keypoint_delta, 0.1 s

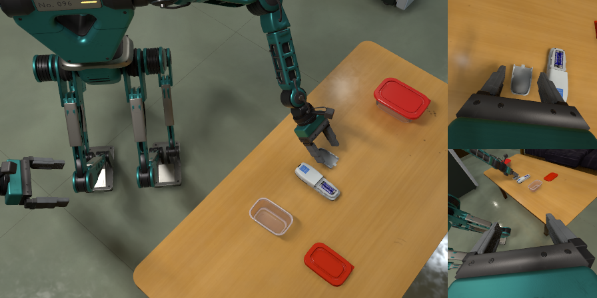R -402 1064 562, 84 49 23, 26 2 -97, 94. L 306 1323 807, 54 71 -46, -65 0 -76, 68. Camera 1367, -1 85 52, 100 1 0

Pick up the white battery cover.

R500500500 L499515499
